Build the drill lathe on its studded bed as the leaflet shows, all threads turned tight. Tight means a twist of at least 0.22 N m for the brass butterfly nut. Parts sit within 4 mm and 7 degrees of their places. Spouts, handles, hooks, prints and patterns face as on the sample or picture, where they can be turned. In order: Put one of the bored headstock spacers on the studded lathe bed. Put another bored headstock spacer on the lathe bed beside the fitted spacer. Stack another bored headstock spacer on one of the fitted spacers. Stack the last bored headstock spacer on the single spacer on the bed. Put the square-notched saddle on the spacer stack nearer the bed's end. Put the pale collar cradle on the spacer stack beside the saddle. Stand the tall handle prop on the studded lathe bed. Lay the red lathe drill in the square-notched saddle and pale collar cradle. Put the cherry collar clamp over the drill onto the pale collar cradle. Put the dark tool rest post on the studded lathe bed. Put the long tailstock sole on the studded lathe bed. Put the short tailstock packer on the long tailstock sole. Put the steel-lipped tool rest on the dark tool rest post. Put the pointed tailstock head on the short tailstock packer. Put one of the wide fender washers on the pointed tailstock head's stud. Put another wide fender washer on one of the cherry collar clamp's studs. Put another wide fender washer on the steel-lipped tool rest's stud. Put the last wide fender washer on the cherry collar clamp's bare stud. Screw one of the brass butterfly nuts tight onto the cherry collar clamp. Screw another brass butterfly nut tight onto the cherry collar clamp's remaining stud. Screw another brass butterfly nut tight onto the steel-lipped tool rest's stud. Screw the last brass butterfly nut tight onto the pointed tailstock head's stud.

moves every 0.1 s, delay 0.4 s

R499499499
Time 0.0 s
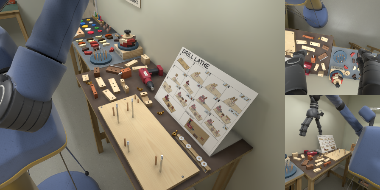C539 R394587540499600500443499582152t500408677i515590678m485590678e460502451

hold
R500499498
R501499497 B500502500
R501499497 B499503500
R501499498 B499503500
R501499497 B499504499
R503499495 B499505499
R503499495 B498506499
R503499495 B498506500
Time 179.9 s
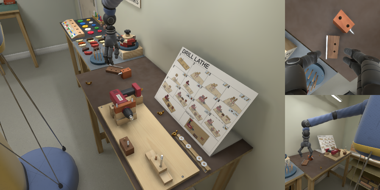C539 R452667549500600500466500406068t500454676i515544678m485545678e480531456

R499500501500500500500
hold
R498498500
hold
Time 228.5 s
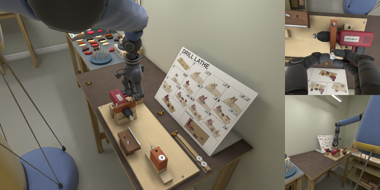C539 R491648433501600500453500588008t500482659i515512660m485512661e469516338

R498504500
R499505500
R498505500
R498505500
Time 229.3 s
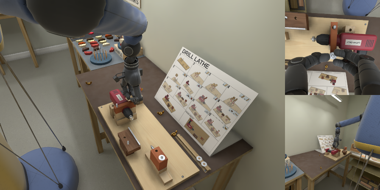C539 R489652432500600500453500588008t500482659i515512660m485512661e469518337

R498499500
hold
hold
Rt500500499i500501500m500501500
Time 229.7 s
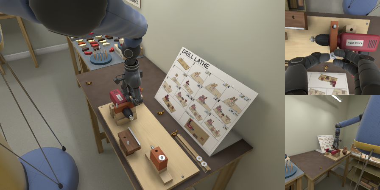C539 R489654432500600500453500588008t500482659i515512660m485512660e469518338

Rt500498500i500504500m500504500
Rt500496500i500508500m500509500
Rt500495500i500509500m500509500
Rm500509500
Rm500507500
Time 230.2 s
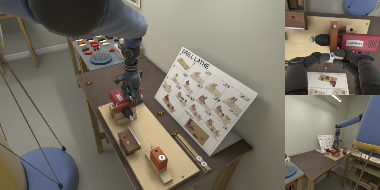C539 R489654432500600500453500588009t500482658i515513660m485512660e469518338

Ri500501500m500503500
Rm500500501
Rm500498500
hold
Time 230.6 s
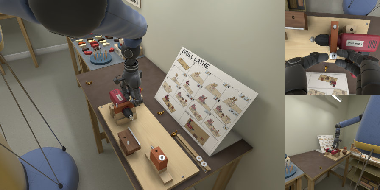C539 R489654432500600500453500588022t500477658i515521660m485521660e469518338

hold
R499496501
R499493501t500498500i500502500m500502500
R500488499
R502484497t500497500i500504500m500504500
R511484491
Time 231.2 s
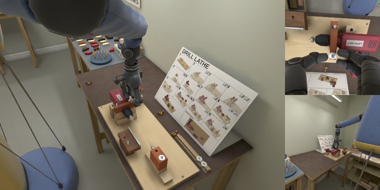C539 R489654432500600500453500588023t500476658i515522660m485522660e469518338

R521487483501500500500m500502500
R532491475
R540495470502500501500e491496486
R544498467
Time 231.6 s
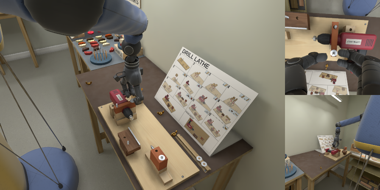C539 R493648429500600500453500588029t500474658i515525660m485525660e468516336

R545498466501499500500
R544498466501499500500
R544498466502500500500
R544498467e502499501
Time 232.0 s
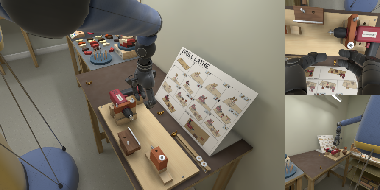C539 R510646416498600503452497588030t500473658i515526660m485526660e463515329

R544498466501500500500e504497506
R545498467501500500500
R544502467501500500500
R542511468501500500500
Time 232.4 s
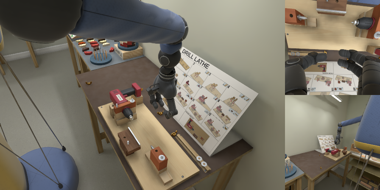C539 R529646402497600505452494587030t500473658i515526660m485526660e462515327

R539521470501500500500
R535531474501500499500
R529538477e519521530
R521542483500500499500e517523532
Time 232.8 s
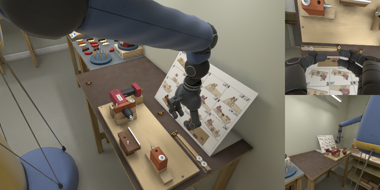C539 R548650388495600508452491587030t500473658i515526660m485526660e465516331

R513540490
R505535495
R500529498
R497520501
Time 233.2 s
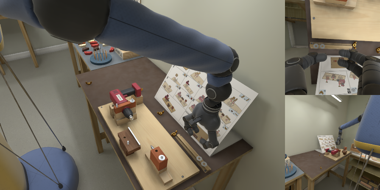C539 R559664380495599509452489587030t500473658i515526660m485526660e471523342

R497511501
R498504501
hold
hold
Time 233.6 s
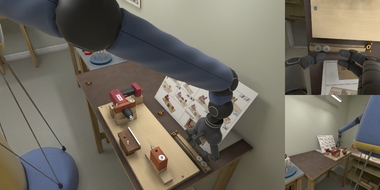C539 R561677378495599509452490587030t500473658i515526660m485526660e473530348

hold
hold
R495498501
R492498502
